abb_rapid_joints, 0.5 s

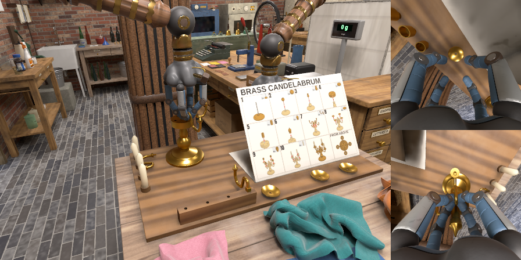R joints 30 85 -114 114 75 -70 -152, 540 -40 198, -1 1 -100, -50 -87 -1, 6, tips 0 -11 177, 12 1 176, 4 14 176, -13 -3 177. L joints 59 85 -132 120 61 -57 -102, 482 303 100, 0 0 -100, 99 13 0, 64, tips 0 41 179, 42 0 179, 0 -42 179, -41 0 179. Torso joints 563. Base. Camera 1278 -249 515, -86 27 -44, 32 95 -4
T_ROB_R: MoveAbsJ [29.9,84.6,-114.2,114.0,74.6,-69.6,-152.3], vmax, fine, tool0;
T_ROB_R: g_MoveTo 5.7;
T_ROB_R: Set_thumb [0.0,-11.4,177.3];
T_ROB_R: Set_index [12.2,0.7,175.6];
T_ROB_R: Set_middle [3.6,13.9,176.3];
T_ROB_R: Set_ring [-12.8,-2.9,176.9];
T_ROB_L: MoveAbsJ [59.4,85.2,-132.2,119.6,61.2,-57.3,-102.0], vmax, fine, tool0;
T_ROB_L: g_MoveTo 63.6;
T_ROB_L: Set_thumb [0.0,41.5,178.6];
T_ROB_L: Set_index [41.6,-0.3,179.1];
T_ROB_L: Set_middle [0.0,-41.7,178.7];
T_ROB_L: Set_ring [-41.2,-0.4,178.7];
Set_torso [562.5];
Set_base [0.0,0.0,0.0];

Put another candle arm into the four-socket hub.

T_ROB_R: MoveAbsJ [29.8,84.6,-114.3,114.0,74.4,-69.7,-152.3], vmax, fine, tool0;
T_ROB_R: g_MoveTo 28.7;
T_ROB_R: Set_thumb [0.0,-25.4,178.9];
T_ROB_R: Set_index [24.9,0.2,178.9];
T_ROB_R: Set_middle [-0.5,25.0,179.5];
T_ROB_R: Set_ring [-25.3,1.0,179.4];
T_ROB_L: g_MoveTo 63.7;
T_ROB_L: Set_thumb [0.0,41.7,178.5];
T_ROB_L: Set_index [42.3,0.1,178.5];
T_ROB_L: Set_middle [0.0,-42.0,178.4];
T_ROB_L: Set_ring [-41.3,-0.3,178.6];
Set_base [0.1,0.0,0.0];
